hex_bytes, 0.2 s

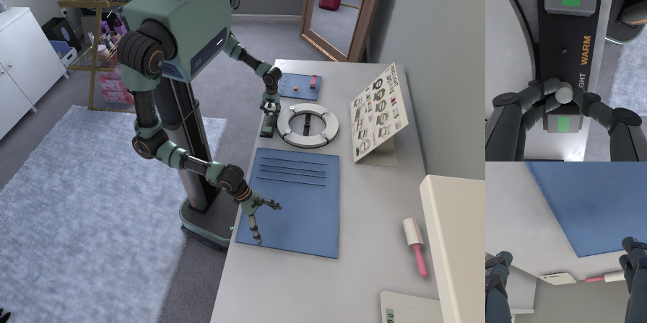R 11 984 522, 49 83 -26, 47 0 88, 126, tips 0 -75 146, 12 74 147, -12 74 147. L 59 1076 1206, -5 100 4, -97 -5 22, 12, tips 0 15 145, 12 -14 146, -12 -13 146. Base. Camera 1121, -6 77 64, 100 8 0

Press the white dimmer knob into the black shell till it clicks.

8008008008008008000008008008008008008008008008008007F882E7F480A801FFF800800800800800800800800800800800800
